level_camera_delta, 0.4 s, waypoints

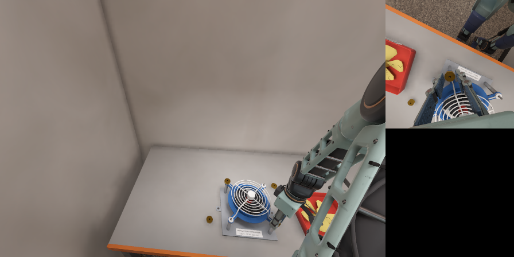R 332 656 292, 0 100 0, -82 0 -58, 35. Base. Camera 1575, 0 59 81, 100 0 0

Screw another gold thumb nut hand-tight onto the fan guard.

R500500499500389501500 B500500500
